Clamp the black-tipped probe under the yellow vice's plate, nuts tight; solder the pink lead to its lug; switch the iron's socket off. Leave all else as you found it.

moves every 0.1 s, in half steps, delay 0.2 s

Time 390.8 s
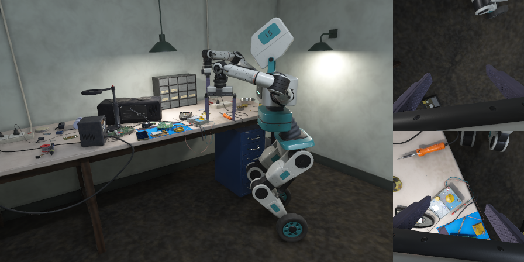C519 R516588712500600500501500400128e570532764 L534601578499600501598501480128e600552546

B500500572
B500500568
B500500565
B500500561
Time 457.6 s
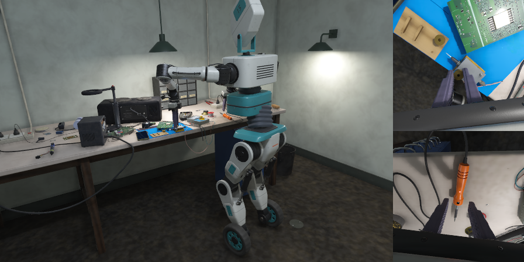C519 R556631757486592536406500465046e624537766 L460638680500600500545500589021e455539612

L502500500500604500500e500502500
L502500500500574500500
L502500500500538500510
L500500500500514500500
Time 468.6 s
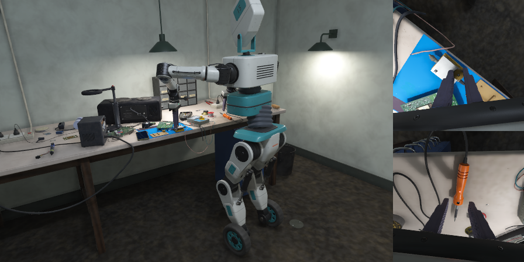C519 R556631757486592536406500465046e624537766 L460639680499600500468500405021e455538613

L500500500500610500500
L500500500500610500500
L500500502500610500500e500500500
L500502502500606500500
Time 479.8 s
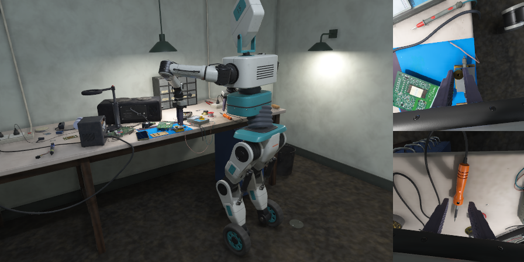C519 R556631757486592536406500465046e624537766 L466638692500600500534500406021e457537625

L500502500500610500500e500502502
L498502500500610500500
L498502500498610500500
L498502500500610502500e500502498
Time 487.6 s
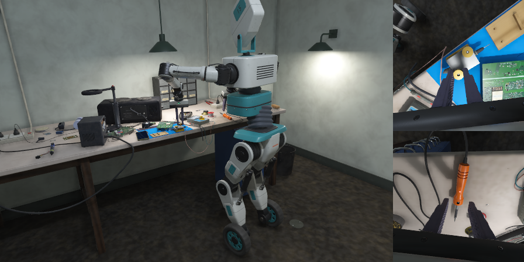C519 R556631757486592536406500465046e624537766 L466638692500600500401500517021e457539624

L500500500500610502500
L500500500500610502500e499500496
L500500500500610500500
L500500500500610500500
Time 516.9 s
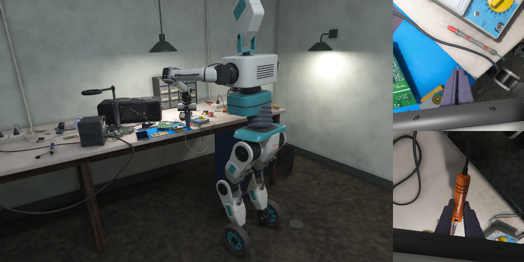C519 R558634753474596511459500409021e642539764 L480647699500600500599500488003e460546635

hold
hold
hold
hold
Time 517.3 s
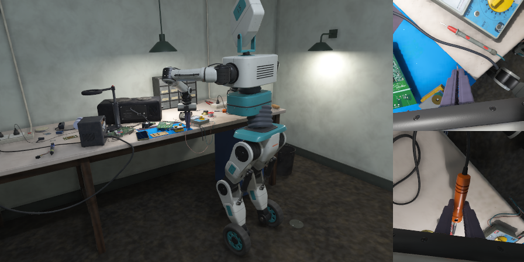C519 R557634753474596511459500409021e641539764 L480647699500600500599500488003e460546635

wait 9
R508482500 L500486500500496498500
R514464497500498500500 L502470498501490496500
R509450484500492498500 L501464485502472489500
R495448462499484494500 L501470469500452482500
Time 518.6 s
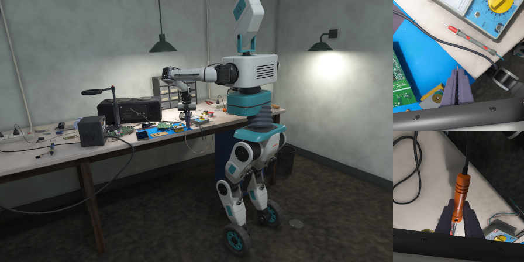C519 R559630753474596511460500408021e644538763 L480643699501600500600499491003e459544634

R465464438498476490500 L500486453501440477500
R439484422497468488500e385470518 L500500445505438476500e486500411
R429496412497464486500e365468512 L499506451507446478500
R428498410497464488500 L500502465507458484500
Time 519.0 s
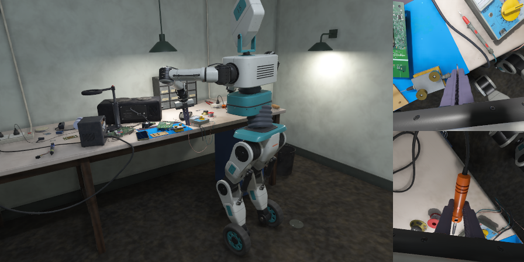C519 R552622740479598506477501403021e632533765 L480640690516599505593484532003e456544618

R427498412497464488500 L499502480502476491500
R427500414497464488500
R427500414500464490500
R430500416502466489500e381502455
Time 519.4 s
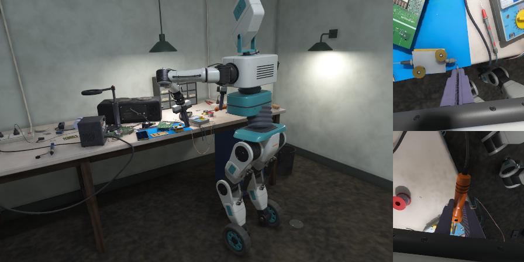C519 R536622721488599500504500400021e602530762 L480640685521597512583475550003e455545608

R428508426502470491500e392508449
R429520442501476494500e411518451
R438528463499488496500e433524458
R448530477500496500500
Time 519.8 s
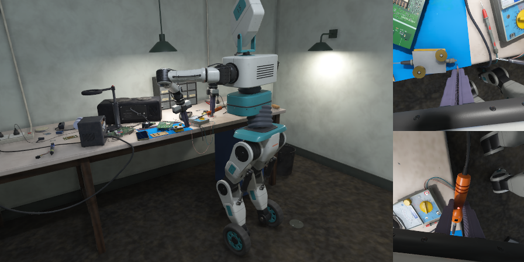C519 R521624705496600499527500404021e578532751 L480640685521597512583475550003e455545608

R460528488
R472520494
R485510497
R496504499
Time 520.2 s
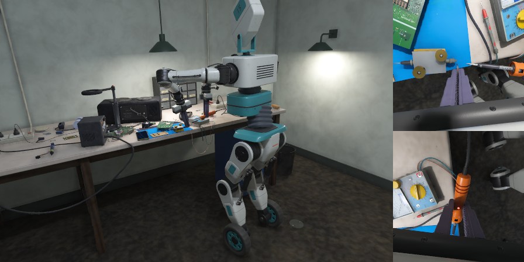C519 R511630701497600499528500404021e569537746 L480640685521597512583475549003e455545608

hold
hold
hold
hold
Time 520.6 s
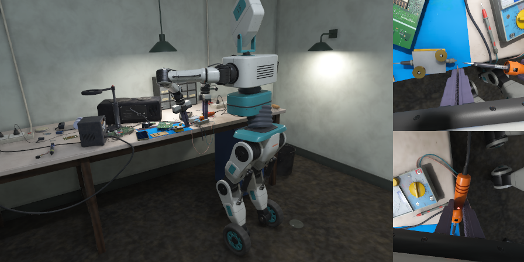C519 R511630701496600499528500404021e569537745 L480640685521597512583475549003e455545608

hold
L502502500
hold
L500500500
hold
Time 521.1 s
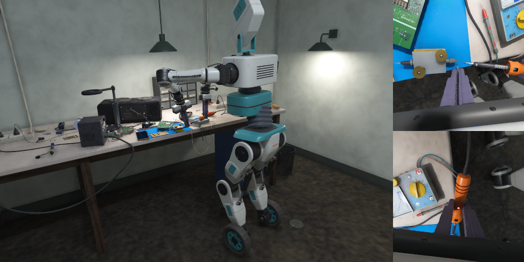C519 R511630701496600499528500404021e569537745 L480640685521597512583475549003e455545608

L498500502
L496504509
L495506513
L494506510
L497504503
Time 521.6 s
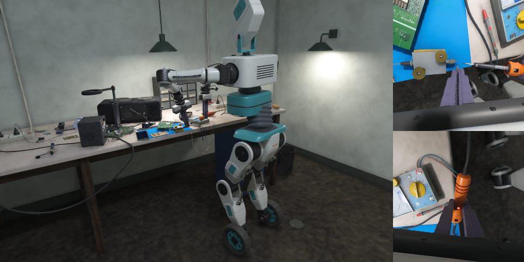C519 R511630701496600499528500404021e569537745 L479641686522597512583475549003e455546610

L500504500
L500504500
hold
hold
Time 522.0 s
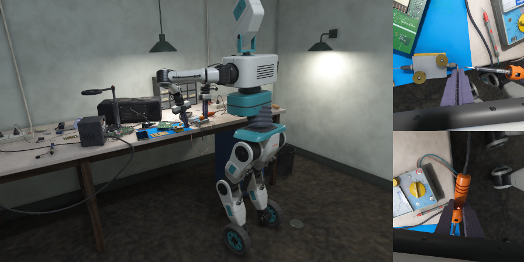C519 R511630701496600499528500404021e569537745 L479642687521597512583475549003e455546611

hold
R492502500
R485506497
R485506495
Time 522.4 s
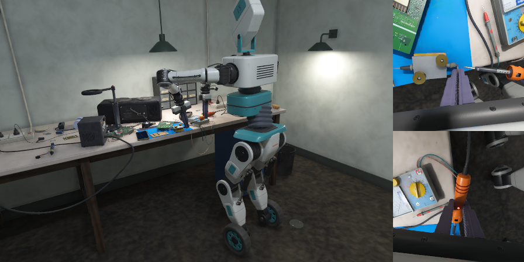C519 R511630701496600499528500404021e569537745 L479642687521597512583475549003e455546611

R487506497
R494506499
R498506500
R500506500
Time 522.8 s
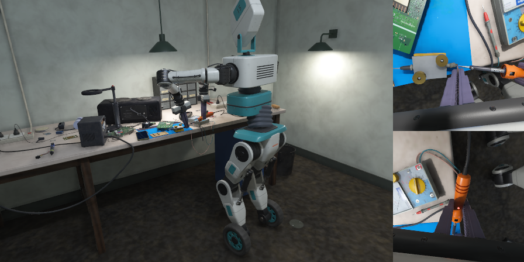C519 R508632700496600499528500404021e567539744 L479642687521597512583475549003e455546611

R500506500
hold
hold
hold
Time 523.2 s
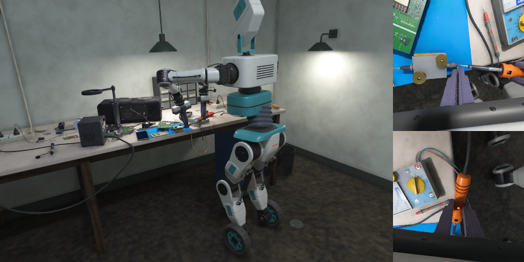C519 R508633701496600499528500404021e567539744 L479642687521597512583475549003e455546611

hold
hold
hold
hold
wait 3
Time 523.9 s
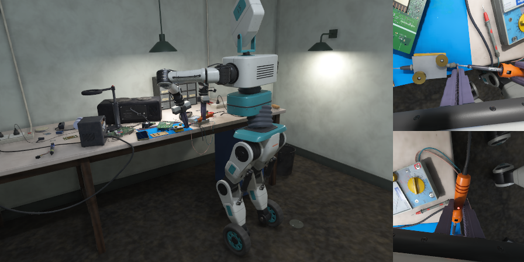C519 R508633701496600499528500404021e567539744 L479642687521597512583475549003e455546611

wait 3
R504494501
R511484504
R522470507
R535460510500502500500
R544460521498514502500
R546466531497530505500
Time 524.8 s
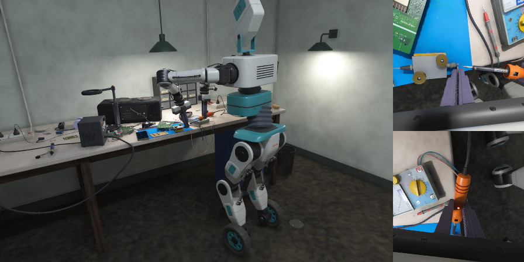C519 R511628702496600499528500404021e571535747 L479642687521597512583475549003e455546610

R550474550498548511500
R554480568501562514500
R557488577501568514500e591476541
R556494584503568514500e590480533
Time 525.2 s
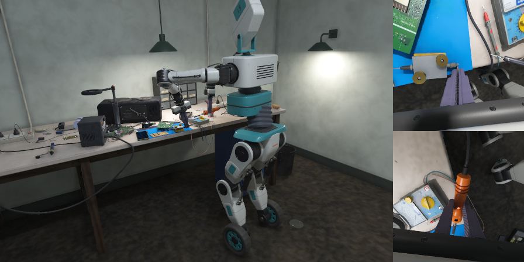C519 R522621711489599500500500400021e587529757 L479642687522597512583475549003e455546610

R554496586505568513500
R554496586507568513500
R557496588511570512500
R557498588513570511500
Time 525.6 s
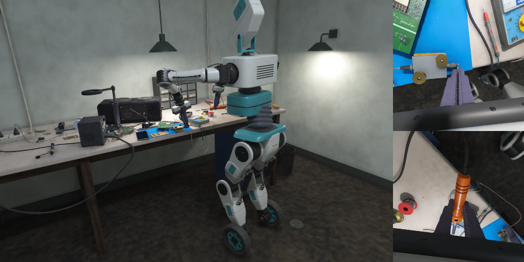C519 R534620729480597511451500413021e607527763 L479642687521597512583475549003e455546610

R556504584512566509500
R553514578512562508500
R543534562511546504500e518518506
R530552542508526500500e501524506
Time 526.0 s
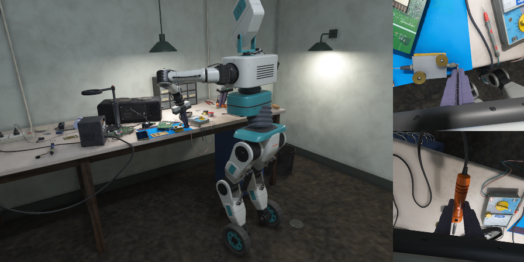C519 R546620748482594529414500448021e618529765 L479642687521597512583475549003e455546610

R515564521504512499500e494530508
R506568507e485536505
R500558500e484534504
R498542498e493524504
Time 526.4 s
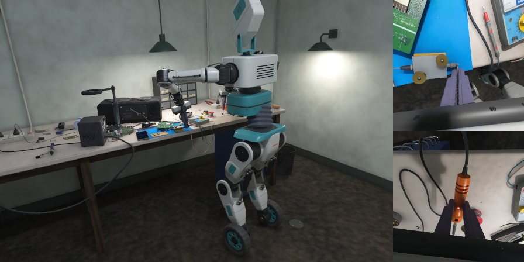C519 R552632756487592536406501465021e617536766 L479642687521597512583476549003e455546611

R500522498e498512502
Re502504502
hold
R500500500
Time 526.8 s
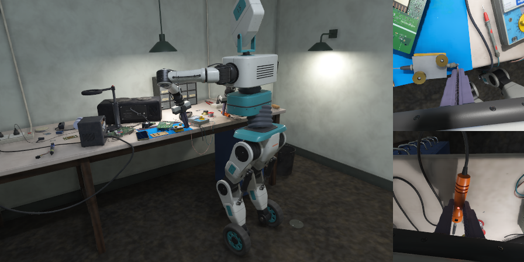C519 R552640755487592536406501465021e615540766 L479642687521597512583475549003e455546611

R500504500
R500514502498500502500
R498526502
R498528502
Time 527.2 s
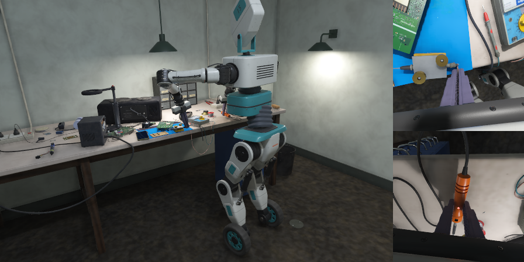C519 R552640755487592536406501465021e615541766 L479642687521597512583475549003e455546611

R500522500500500500521
R500512500
R500506500
hold
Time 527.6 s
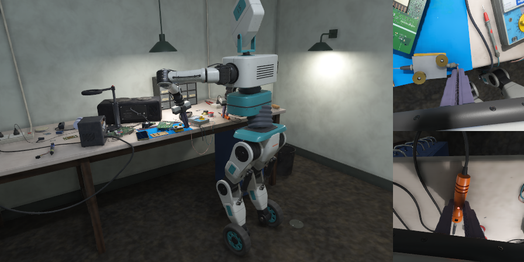C519 R552646756486592536406500465025e615544766 L479642687521597512583475549003e455546611

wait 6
L502500500
hold
L502500498
hold
hold
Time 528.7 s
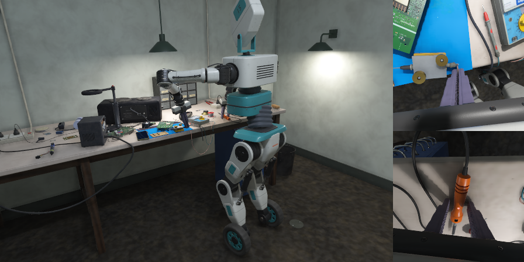C519 R552646756486592536406500465042e615544766 L479642687521597512583476549003e455546610

R500472500 L500500500
R500442500 L500500502500500500510
R501418504
R504408516 L500496500
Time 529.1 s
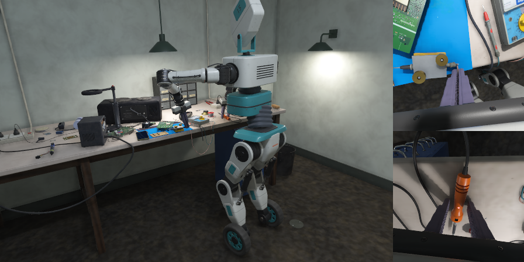C519 R552642756486592536406499465042e617541766 L479642686521597512583475549003e455546610

R513422548502502502500 L498476498
R523448581506502501500 L493452497
R530476604511504502500 L484432493498500502500e500468484
R530494614513504505500e564512494 L468424487495500507540e504458483
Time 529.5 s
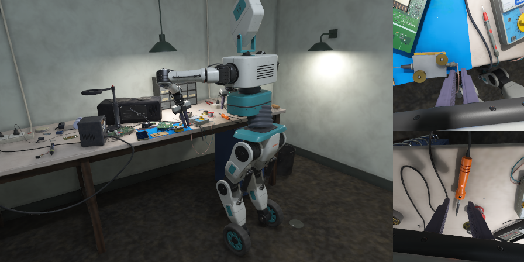C519 R554625763485592537406499465042e629533765 L478639686521597512583475549013e455544608

R532502616515504505500e564532492 L443422476491500514540
R534504615515504505500 L425426468488500519526
R531500618518506506500 L423434468488500519500
R531500618518506506500 L432446470488500517500
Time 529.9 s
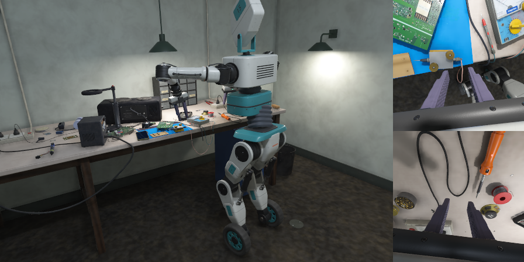C519 R561623788484587546405500468042e642537763 L469622682514599508585484550060e456536604

R532502616517504504500 L446458477491500514500
R532500616517504504500 L460470485492500510500
R532500616517504504500 L477484491495500505500
R531500616517504504500e500504500
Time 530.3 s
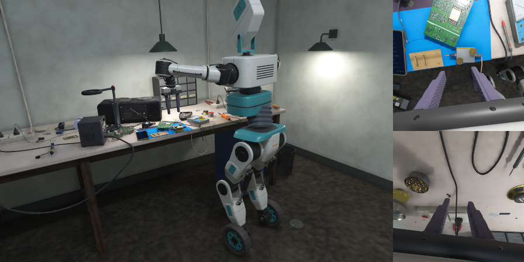C519 R568623813483580557404500471042e648540762 L456611677502600501586498551060e456532602

R530500614517504504500 Le501492504
R530500614517504504500
R529502610515504505500
R528500604515504505500
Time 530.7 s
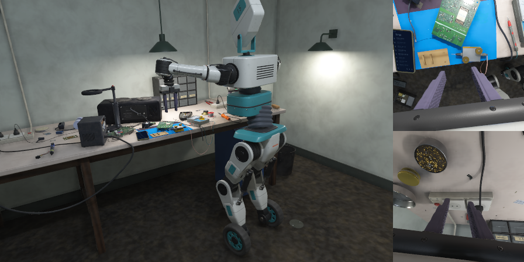C519 R575623839482572567403500474042e646541763 L454610676501600500586500551060e456531602

R523498591513504505500
R518498578511504504500
R514500560511502502500
R508500543509502502500
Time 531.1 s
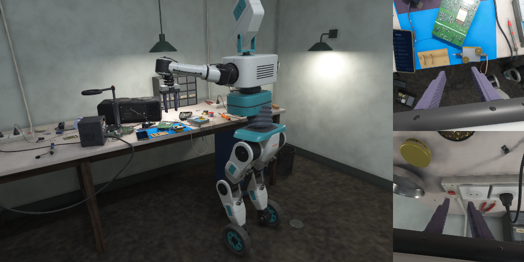C519 R581624860483565574403500477042e640545765 L454610676501600500586500551060e456531602

R503500522
hold
R498500500
hold
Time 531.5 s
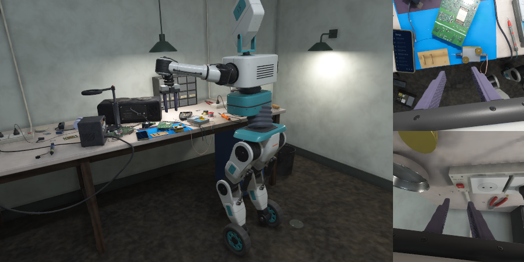C519 R583624868483561577402500478042e637547765 L454610676501600500586500551060e456531602

R498502502500500500460
R499514513500500500460
R498528525500500500460e470526503
R496538528e462534503
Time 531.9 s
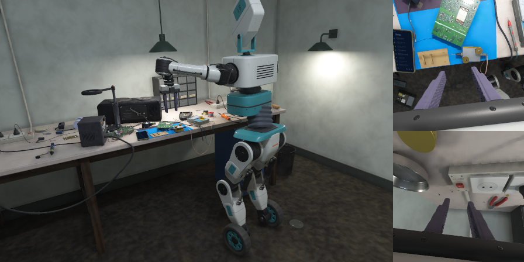C519 R583625870483561577402500479042e635548765 L454610676501600500586500551060e456531602

R497540523500500500468e461534501
R499534515
R501528506
R500520500
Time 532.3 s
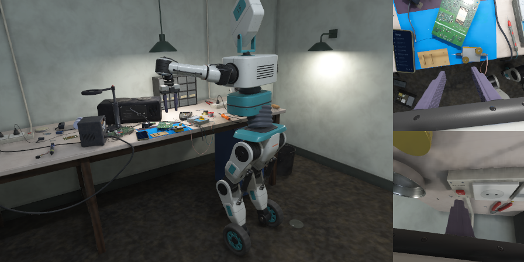C519 R582633875483561577402500478000e627555766 L454610676501600500586500551060e456531602

R498514498
R500512500
R502512502
hold
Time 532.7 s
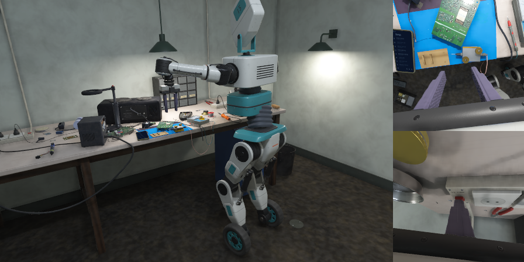C519 R582636875483561577402500478000e626557766 L454610676501600500586500551060e456531602

R500510502
R500502502500500500510
R500502500500500500505
hold
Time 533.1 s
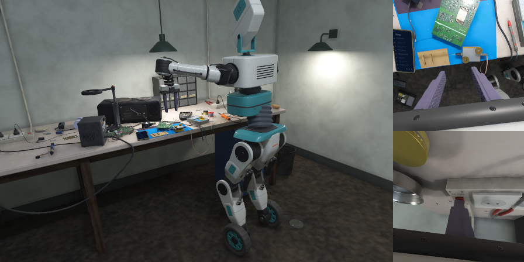C519 R582637874483561577402500478000e626558765 L454610676501600500586500551060e456531602

hold
hold
R502480502
R503458497
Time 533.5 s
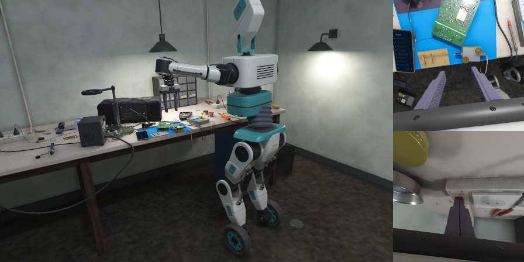C519 R582637874483561577402500478000e626558765 L454610676501600500586500551060e456531602

R512438481
R522432460498498498540
R532438443489494498540
R537448430481488496540e596460472
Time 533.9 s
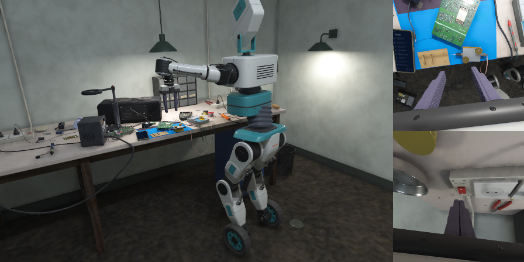C519 R585625870483562577402500478000e637549765 L454610676501600500586500551060e456531602

R541450419476482493540
R539450409473480492540
R512458399473480490536
R480470394473480490500
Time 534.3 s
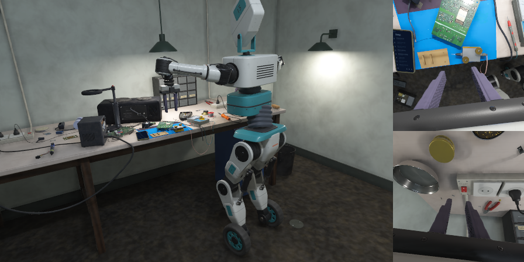C519 R594613853478574564405500467051e658542758 L454610676501600500586499551060e456531602

R446488399473480490500
R424504411473480488500
R413512415474480485500
R411512416474482485500e431474530
